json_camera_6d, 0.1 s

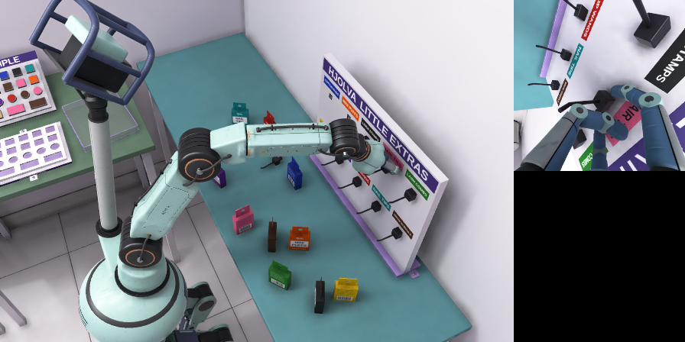R 351 -9 1389, 57 28 77, 71 -65 -29, 40, tips 0 28 102, 24 14 147, -24 14 147. Base. Camera 2231, -2 -64 -76
{"arm": {"position": [0.351, -0.009, 1.389], "rotation": [-0.415, -0.710, 0.569, 0.706, -0.646, -0.290], "gripper": 0.040, "thumb": [0.000, 0.028, 0.102], "index": [0.024, 0.014, 0.147], "middle": [-0.024, 0.014, 0.147]}, "base": [0.000, 0.000, 0.000]}

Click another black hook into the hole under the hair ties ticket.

{"arm": {"position": [0.344, -0.008, 1.384], "rotation": [-0.424, -0.696, 0.580, 0.670, -0.672, -0.317], "gripper": 0.040, "thumb": [0.000, 0.028, 0.103], "index": [0.025, 0.014, 0.147], "middle": [-0.024, 0.014, 0.147]}, "base": [0.000, 0.000, 0.000]}
